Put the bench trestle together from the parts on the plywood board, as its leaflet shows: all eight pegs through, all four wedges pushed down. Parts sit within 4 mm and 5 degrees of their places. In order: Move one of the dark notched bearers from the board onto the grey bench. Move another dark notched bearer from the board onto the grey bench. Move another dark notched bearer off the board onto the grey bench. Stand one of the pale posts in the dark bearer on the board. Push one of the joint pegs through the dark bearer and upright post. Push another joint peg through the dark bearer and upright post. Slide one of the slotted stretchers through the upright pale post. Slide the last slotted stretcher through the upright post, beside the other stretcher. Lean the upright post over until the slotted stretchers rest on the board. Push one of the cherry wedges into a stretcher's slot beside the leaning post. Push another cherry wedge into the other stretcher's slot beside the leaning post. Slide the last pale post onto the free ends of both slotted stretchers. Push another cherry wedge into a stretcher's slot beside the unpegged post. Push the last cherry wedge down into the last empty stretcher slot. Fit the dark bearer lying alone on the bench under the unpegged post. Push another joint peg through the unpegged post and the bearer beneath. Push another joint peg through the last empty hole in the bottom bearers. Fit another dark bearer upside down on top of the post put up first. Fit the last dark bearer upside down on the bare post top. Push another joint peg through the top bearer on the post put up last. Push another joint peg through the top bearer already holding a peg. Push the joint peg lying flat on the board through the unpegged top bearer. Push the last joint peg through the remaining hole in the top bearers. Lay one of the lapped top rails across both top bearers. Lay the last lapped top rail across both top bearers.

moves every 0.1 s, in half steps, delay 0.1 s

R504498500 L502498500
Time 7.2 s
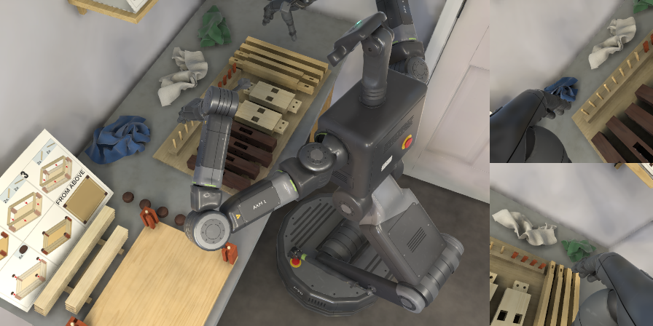C556 R520725527500600500428500569096t515488623i521606624m504606625r487607622l472604602e600695557 L463745448500600500572500431096t515512623i521394624m504394625r487393622l472396602e470736364

R502502498500496500500t500506501i500494501m500494500r500494500l500496502 L496496504502500502500
R497510492500490500500t500511501i500489501m500488500r500488500l500491504 L487494513504500504500
R491522483500478500500t500511501i500488501m500488500r500488500 L470488528507500508500
R484536473500468500500t500512500i500488500m500488500r500488500l500496502 L453484541511500513500
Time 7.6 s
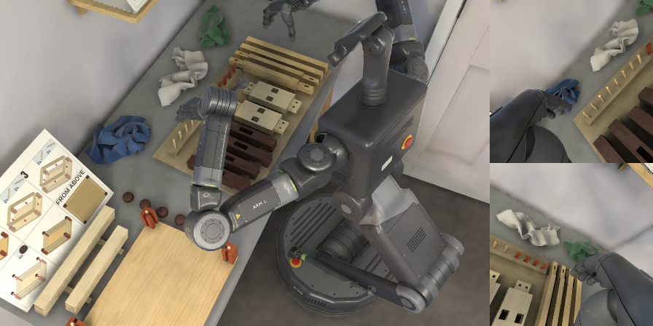C556 R519727525500600500423500564082t515498624i521595626m504595625r488596622l472596606e599697557 L460744450498600503572503431096t515512623i521394624m504394625r487393622l472396602e469737365

R477550463500456500500t500512500i500489500m500488500r500488500l501494503 L439482550513500515500
R473558456500448502500t500512500i500490500m500488500r500488500l501489503 L436482555515500517500
R471562450500442502500t500512500i500489500m500488500r500488500l501485502 L445484548513500515500
R470566448498440500500t500504500i500498500m500499500r500495500l500491500e473548516 L462486535511500511500
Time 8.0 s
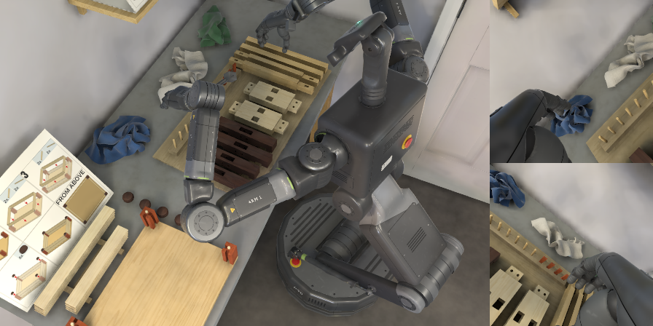C556 R514738517500600501406500535053t515513624i521581626m504580625r488580622l473584609e595705561 L447741460488599511571516432096t515512623i521394624m504394625r487393622l472396602e466738370

R471564450498440500500t501514498i500493499m500497499r500496500l500494500 L481490517507500508500
R473564450498442500500t500501500i500497500m500496500r500498500l500498500 L492494507
R473566450500442502500t500501500i500498500m500498500l500498500 L500496502502500502500
R471566450500442502500t500510498i500493499m500496499
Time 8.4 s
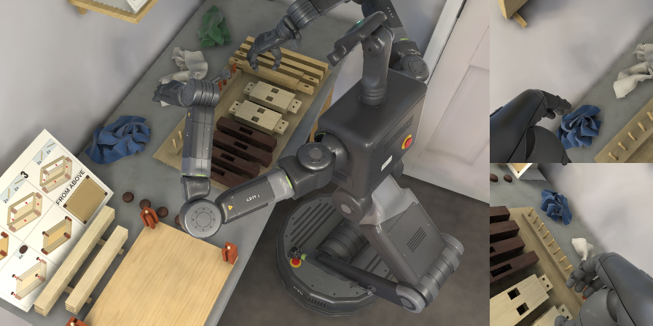C556 R508751507501600500400501496043t515519624i521576625m504577625r488576622l473579609e588715563 L444740463485598514570521432096t515512623i521394624m504394625r487393622l472396602e465738371

R469566450500440502500t499500500i500499500m500499500 L504498500
R469564450498440500500
R471564450498442500500t500494501e451556489
R471564450498442500500e449556483
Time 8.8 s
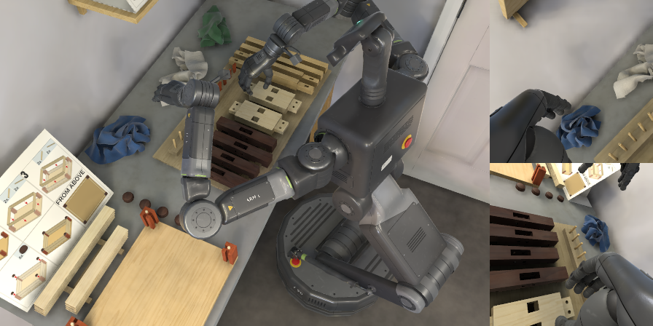C556 R501764497501600500410501457041t515519624i521575625m504576625r488576622l473578609e579727562 L444740463485598514571521432096t515512623i521394624m504394625r487393622l472396602e465738371

R471566450500442502500e446556478
R471564450500440502500
R473560454500444502500
R475554458500450500500
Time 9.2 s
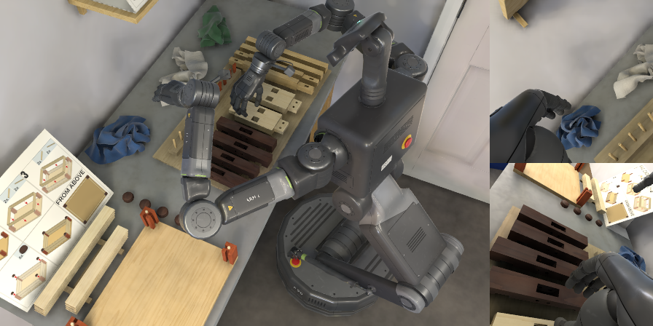C556 R495777487500600500434500425041t515519624i521575625m504576625r488576622l473578609e568738556 L444740463485598514570521432096t515512623i521394624m504394625r487393622l472396602e465738371

R482542467500462502500
R488528477500474502500
R495514488500484502500
hold
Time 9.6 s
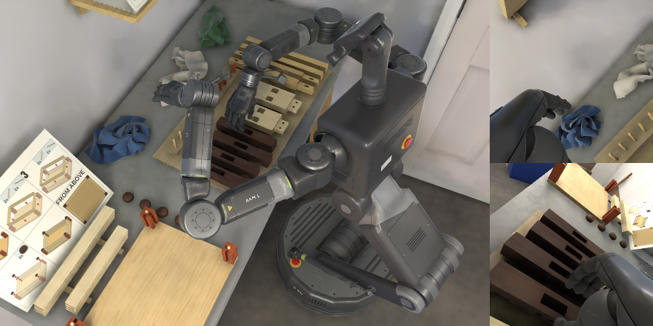C556 R491784482500600500450500414041t515519624i521575625m504576625r488576622l473578609e563744552 L444740463485598514571521432096t515512623i521394624m504394625r487393622l472396602e465738371

hold
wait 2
L504496500
R504496500 L504494500
hold
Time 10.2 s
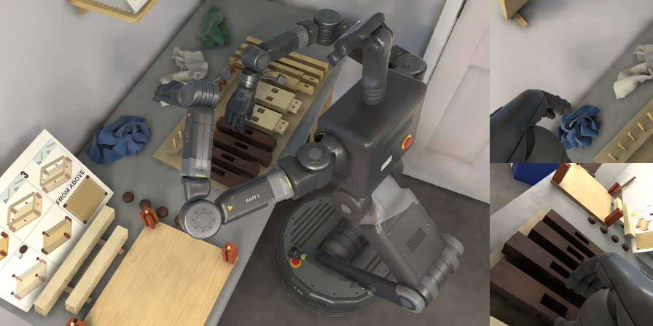C556 R491784482500600500451500413041t515519624i521575625m504576625r488576622l473578609e562744551 L444740463485598514571521432096t515512623i521394624m504394625r487393622l472396602e465738371

hold
hold
R504502500
R504510500
R504518500
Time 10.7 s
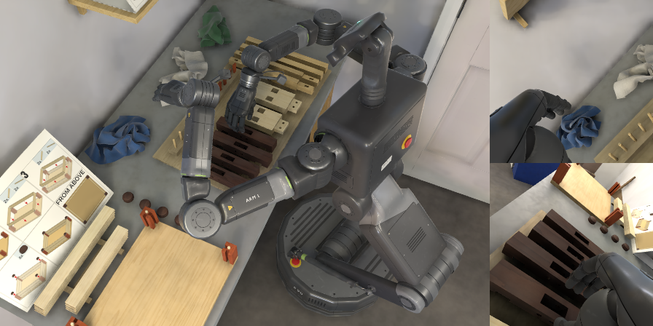C556 R492785482500600500451500413041t515519624i521575625m504576625r488576622l473578609e562745552 L444740463485598514570521432096t515512623i521394624m504394625r487393622l472396602e465738371

R502524498
R502528498
R504530498498500500500e500512500
R504526500e500510500
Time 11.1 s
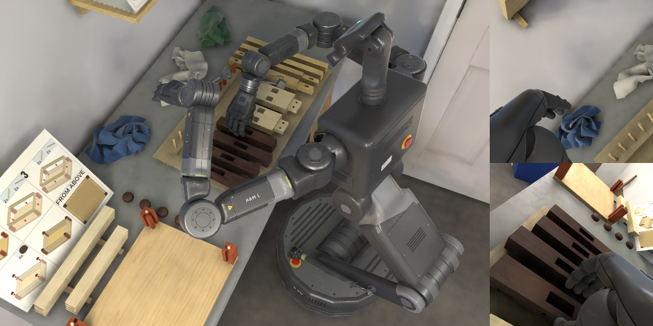C556 R492791481500600500451500413041t515519624i521575625m504576625r488576622l473578609e562748552 L444740463485598514571521432096t515512623i521394624m504394625r487393622l472396602e465738371

R502520500
R502516500
R502512500
R504508500 L504498500
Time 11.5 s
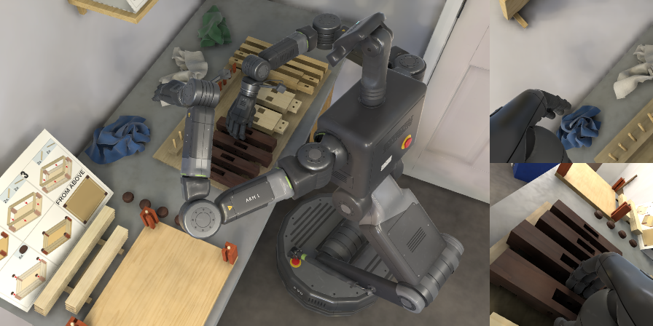C556 R492794481500600499451499413041t515519624i521575625m504575625r488576622l473578609e562749552 L444740463485598514570521432096t515512623i521394624m504394625r487393622l472396602e465738371

R504510500
hold
hold
Rt500505500i500495500m500496501r500495500l500495500
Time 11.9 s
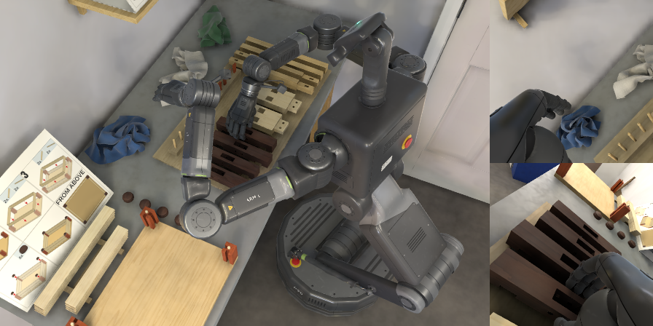C556 R492794481498600498451498413041t515519624i521575625m504575625r488576622l473578609e563750552 L444740463485598514570521432096t515512623i521394624m504394625r487393622l472396602e465738371

hold
Ri500495500r500495500l500495500
Rt500499500i500495500m500495500r500495500l500495500
Ri500499500m500495500r500495500l500495500
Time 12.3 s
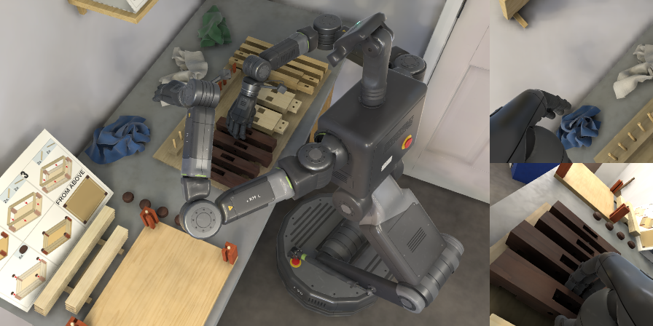C556 R491794481498600498451498413035t515521624i521570626m504573625r488570622l473572609e563750552 L444740462485598514571521432096t515512623i521394624m504394625r487393622l472396602e465738371

Rm500495500r500499500l500495500
Rm500495500l500495500
Ri500498500m500501500r500499500l500497500
Rt501511499i500494499m500500499r500498499
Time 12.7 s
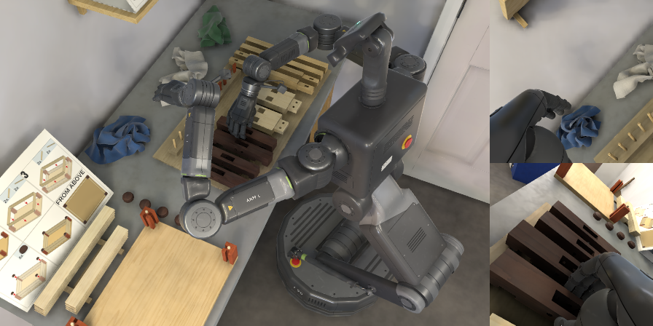C556 R491794481498600498451498413034t515519624i521569626m504568625r488569622l472565609e563750552 L444740463485598514570521432096t515512623i521394624m504394625r487393622l472396602e465738371

Rt501520496i500490497m500498499r500497499
Rt502524493i499488496m500496499r500497499
Rt501523494
Rt501523494i499487497m500494500l500499500
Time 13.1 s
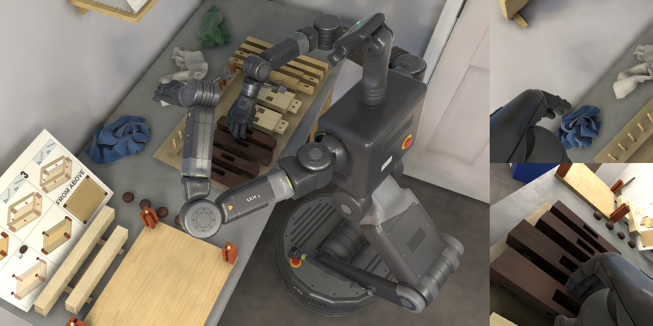C556 R492794481498600498451498413031t516523624i520568625m504568624r487568621l472565609e563750552 L444740463485598514570521432096t515512623i521394624m504394625r487393622l472396602e465738371

hold
hold
hold
R502502502
R502492502
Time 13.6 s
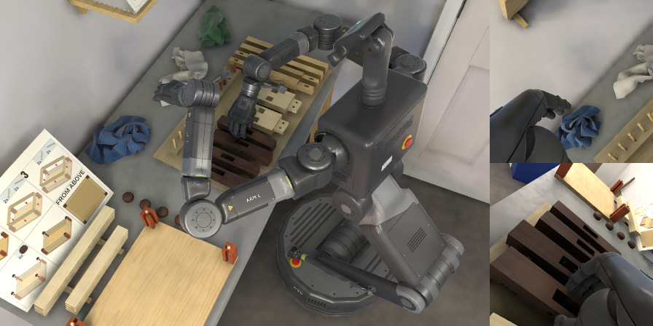C556 R492794481498600498451498413030t516522624i520568626m504567625r487567621l472564609e563750552 L444740463485598514570521432096t515512623i521394624m504394625r487393622l472396602e465738371

R502472502
R504452502
R511436513
R520436529
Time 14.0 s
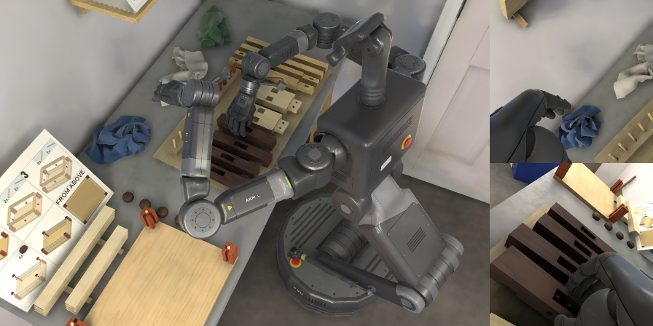C556 R492788481500600499451499413031t516522624i520568626m504568626r487567621l472564609e563746552 L444740463485598514571521432096t515512623i521394624m504394625r487393622l472396602e465738371

R534444556
R545454579500498500500t499522494i500486496m501494497e559482542
R559464600e580490551
R564470612498498500500e590496550
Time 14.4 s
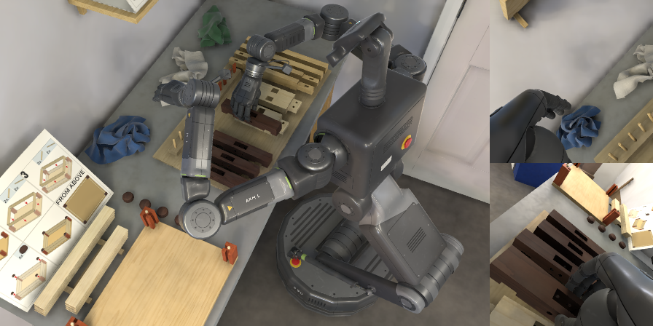C556 R498778493499600500452499413031t515522624i520568626m504568625r487567621l472564609e574742560 L444740463485598515570521432096t515512623i521394624m504394625r487393622l472396602e465738371

R568476618498498500500e595502546
R568480620500496500500e597504540
R570486620e592506532
R570492620500498500500e590508524
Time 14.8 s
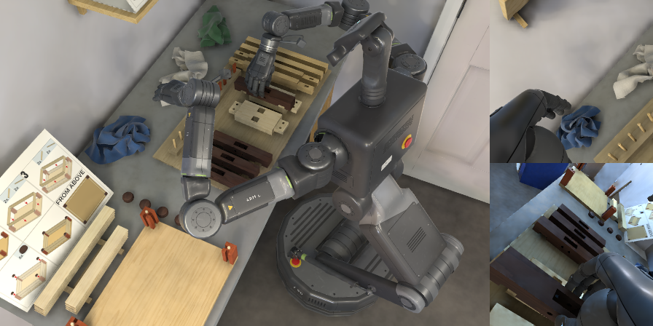C556 R511774516499600499453498412031t515522624i521568626m504568625r487568621l472564609e592743568 L444740463485598514570521432096t515512623i521394624m504394625r487393622l472396602e465738371

R568494622e585506518
R568496622500498500500e581504513
R570500620e569504507
R570502620e564504504
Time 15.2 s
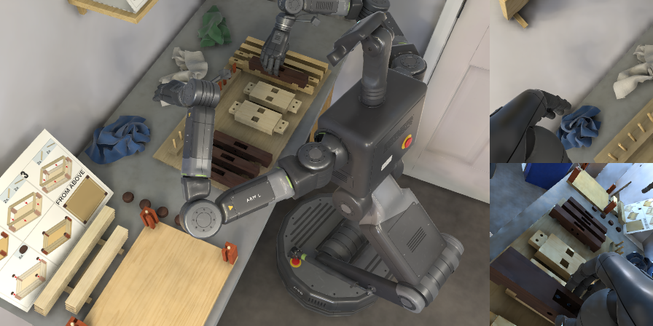C556 R524773540498600498454498411031t515522624i521568626m504568625r487568621l472564609e609744571 L444740463485598514570521432096t515512623i521394624m504394625r487393622l472396602e465738371

R568508620e556502502
R568514618500498500500e548502501
R568522618e538504499
R566528614e530506498
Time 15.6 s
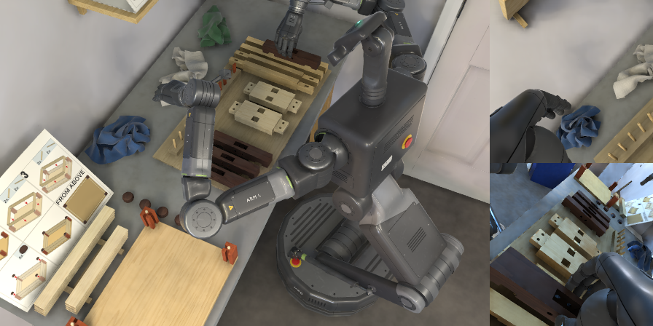C556 R537776563498600498455497411031t515522624i521568626m504568625r487568621l472564609e620745571 L444740463485598514571521432096t515512623i521394624m504394625r487393622l472396602e465738371

R564536612e518508499
R561540604e508508499
R552544589e500508500
R541546565
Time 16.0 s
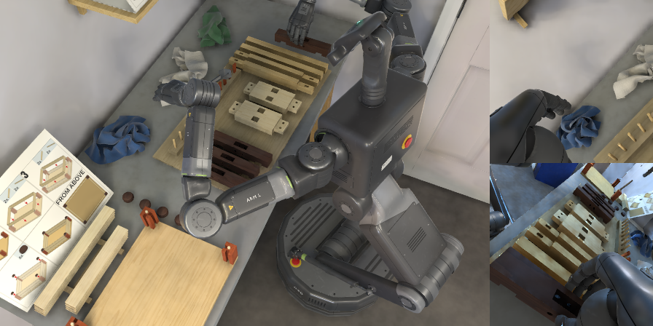C556 R549783585498600498455497411031t515522624i521568626m504568625r487568621l472564609e623747571 L444740463485598514570521432096t515512623i521394624m504394625r487393622l472396602e465738371

R523550539
R511546519
R502538504
R502526500
